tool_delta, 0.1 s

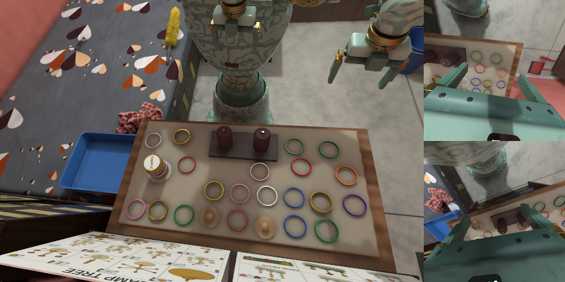R 13 495 590, 0 100 0, 97 0 -26, 110. L 316 485 410, 0 100 0, 97 0 -26, 110. Base. Camera 785, -11 88 47, 99 12 0

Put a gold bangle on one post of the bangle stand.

R501499500500500500500 L501499499500500500500 B519530538
